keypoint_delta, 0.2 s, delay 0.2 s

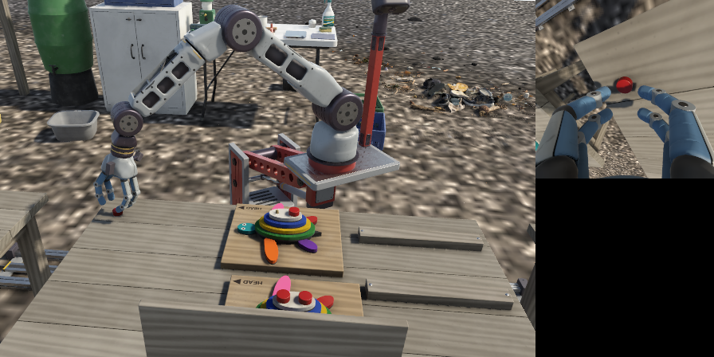R -422 704 1100, -23 97 -10, 91 17 -39, 37, tips 19 -27 147, 18 27 147, -18 27 146, -18 -27 147. Camera 752, 1 49 87, 100 -2 0

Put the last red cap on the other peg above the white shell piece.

R466515484546516525556498523t500499500i500500500m500500500r500499500
